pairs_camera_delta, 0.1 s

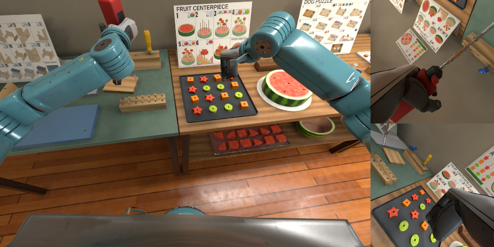R 143 -165 545, 0 55 84, -31 -79 52, 0, tips 21 44 80, 18 46 124, 6 44 75. L -230 -304 462, -74 -53 41, -67 63 -38, 0, tips 10 -24 125, 20 -39 107, 6 -32 88. Base. Camera 1366, 0 -56 -83

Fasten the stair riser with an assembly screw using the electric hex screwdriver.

R: position x=+36 y=+5 z=-44 rotation rx=-0.5 ry=+3.9 rz=+5.8 thumb thumb_x=+0 thumb_y=+0 thumb_z=+0 index index_x=-1 index_y=+2 index_z=+0 middle middle_x=+0 middle_y=+0 middle_z=+0 | L: position x=-31 y=-19 z=-31 rotation rx=+0.0 ry=+0.8 rz=+1.2 grip=+1 thumb thumb_x=+1 thumb_y=-22 thumb_z=-3 index index_x=+0 index_y=+6 index_z=-4 middle middle_x=+1 middle_y=+7 middle_z=-16 | base forward=+0 left=+0 turn_left=+0.0
